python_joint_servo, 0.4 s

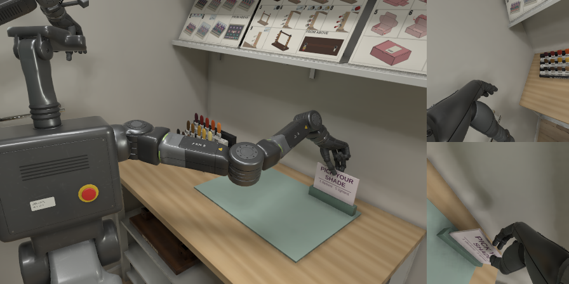R joints 104 138 -79 66 48 -67 1, -189 -867 149, -46 -8 -88, 15 -99 2, 19, tips 15 30 124, 24 64 125, 6 64 126, -10 40 66, -21 39 60. L joints 148 2 -78 71 106 -88 49, 369 -129 509, 7 -4 -100, -86 50 -8, 96, tips 15 12 123, 21 -106 124, 4 -106 125, -13 -107 122, -28 -104 102. Torso joints 222. Base. Camera -790 -4 650, 79 -46 -39, -49 -87 3
right.servo_j([1.817, 2.413, -1.380, 1.155, 0.840, -1.161, 0.026])
right.gripper.move(0.019)
right.move_thumb(0.015, 0.030, 0.124)
right.move_index(0.024, 0.064, 0.125)
right.move_middle(0.006, 0.064, 0.126)
right.move_ring(-0.010, 0.040, 0.066)
right.move_little(-0.021, 0.039, 0.060)
left.servo_j([2.582, 0.035, -1.355, 1.231, 1.842, -1.538, 0.852])
left.gripper.move(0.096)
left.move_thumb(0.015, 0.012, 0.123)
left.move_index(0.021, -0.106, 0.124)
left.move_middle(0.004, -0.106, 0.125)
left.move_ring(-0.013, -0.107, 0.122)
left.move_little(-0.028, -0.104, 0.102)
torso.move(0.222)
base.move(0.000, 0.000, 0.000)

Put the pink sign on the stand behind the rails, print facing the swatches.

right.servo_j([1.851, 2.419, -1.424, 1.158, 0.821, -1.134, 0.042])
right.move_index(0.024, 0.064, 0.126)
right.move_middle(0.007, 0.064, 0.125)
right.move_ring(-0.010, 0.040, 0.067)
right.move_little(-0.022, 0.039, 0.059)
